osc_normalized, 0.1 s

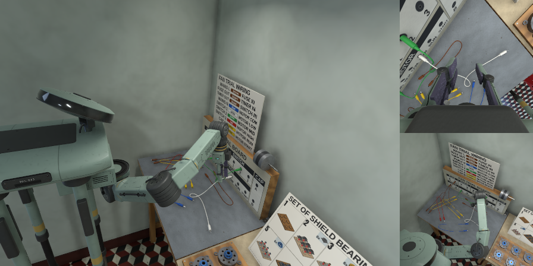R 696 -142 186, 12 -12 -99, -76 -65 -1, 41. Base. Camera 185 -874 867, 40 79 -46, 90 -42 7

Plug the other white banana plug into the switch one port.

[-0.105, -0.114, -0.061, 0.015, 0.005, -0.232, 0.32, 0.000, 0.000, 0.000]
